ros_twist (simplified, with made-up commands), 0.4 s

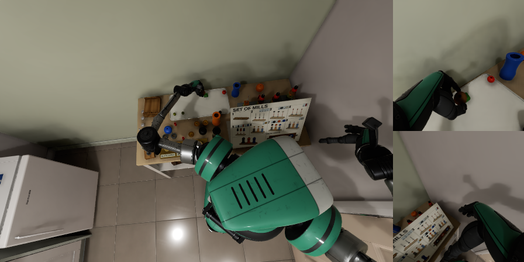R 328 -108 439, 16 52 -84, 87 -47 -13, 96, tips 15 -12 123, 21 106 124, 4 106 125, -13 107 122, -28 104 102. L 393 544 77, 23 -37 -90, -87 -50 -2, 18, tips 15 -23 124, 15 -68 125, 7 -44 69, -10 -40 61, -22 -40 55. Base. Camera -104 110 1070, 24 28 -93, 59 -80 -9

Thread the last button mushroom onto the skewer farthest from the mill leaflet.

right_twist: {linear: {x: 0.000, y: 0.000, z: 0.000}, angular: {x: 0.00, y: 0.00, z: 0.00}}
right_gripper: {position: 0.096}
right_thumb: {thumb_x: 0.000, thumb_y: 0.000, thumb_z: 0.000}
right_index: {index_x: 0.000, index_y: 0.000, index_z: 0.000}
right_middle: {middle_x: 0.000, middle_y: 0.000, middle_z: 0.000}
right_ring: {ring_x: 0.000, ring_y: 0.000, ring_z: 0.000}
right_little: {little_x: 0.000, little_y: 0.000, little_z: 0.000}
left_twist: {linear: {x: 0.048, y: -0.185, z: 0.116}, angular: {x: 0.15, y: 0.09, z: -0.62}}
left_gripper: {position: 0.004}
left_thumb: {thumb_x: 0.000, thumb_y: 0.000, thumb_z: 0.000}
left_index: {index_x: 0.000, index_y: 0.000, index_z: 0.000}
left_middle: {middle_x: 0.000, middle_y: 0.000, middle_z: 0.000}
left_ring: {ring_x: 0.000, ring_y: 0.000, ring_z: 0.000}
left_little: {little_x: 0.000, little_y: 0.000, little_z: 0.000}
cmd_vel: {linear: {x: 0.000, y: 0.000}, angular: {z: 0.000}}
